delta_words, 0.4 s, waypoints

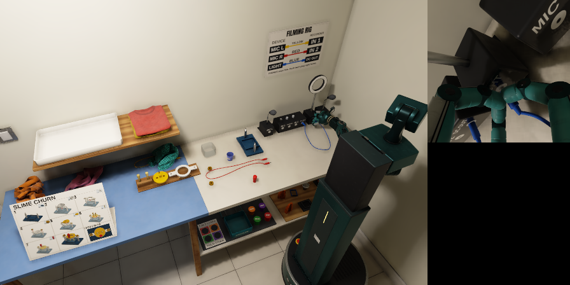R 693 1346 1688, -34 64 69, 28 77 -57, 0, tips 0 1 131, 10 6 135, -10 6 136. Base. Camera 2196, -2 68 74, 100 2 0

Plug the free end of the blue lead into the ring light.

R right 2 up 1 near 3 tipaway 0t500490504i498499499m502499498 B500500500
